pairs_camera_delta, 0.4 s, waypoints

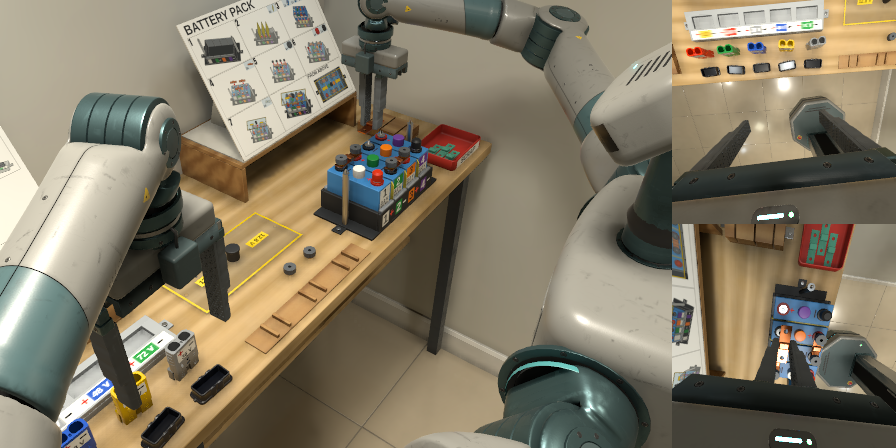R 75 -219 1296, 0 79 61, 81 36 -47, 19. L -171 134 655, 0 79 62, 53 -53 67, 128. Base. Camera 803, 0 -79 -62

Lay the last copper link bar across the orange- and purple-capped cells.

R: position x=+13 y=+5 z=+47 rotation rx=+0.6 ry=-0.3 rz=-0.2 grip=-19 | L: position x=+0 y=+0 z=+0 | base forward=+0 left=+0 turn_left=+0.0
